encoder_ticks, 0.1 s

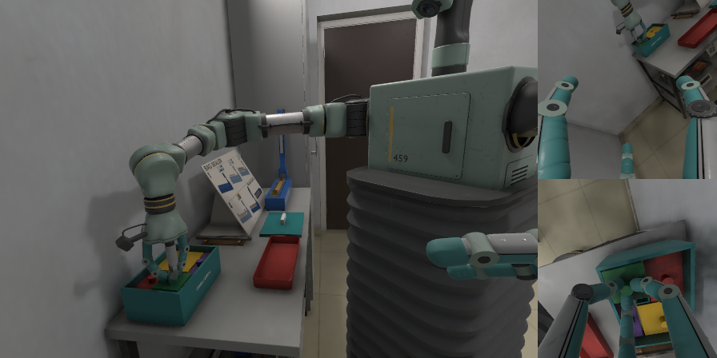R joints 90 34 -103 74 -113 92 -80, 597 -240 950, 1 2 -100, 4 -100 -2, 11, tips 0 -14 146, 12 6 145, -11 6 145. L joints 7 55 15 131 -108 79 -137, 427 251 1112, 53 -73 -43, -83 -55 -10, 142, tips 0 82 147, 71 -41 147, -71 -41 147. Torso joints 424. Base. Camera 656 328 1279, -47 -85 -24, -86 50 -6
3076,2431,879,2886,762,3090,1134,11,0,-14,146,12,6,145,-11,6,145,2128,2669,2217,3539,821,2944,489,142,0,82,147,71,-41,147,-71,-41,147,424,0,0,2048

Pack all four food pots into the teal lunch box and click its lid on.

3067,2432,879,2885,759,3081,1138,0,0,6,134,-9,-10,130,9,-9,130,2128,2669,2218,3539,821,2944,489,142,0,82,147,71,-41,147,-71,-41,147,424,0,0,2048
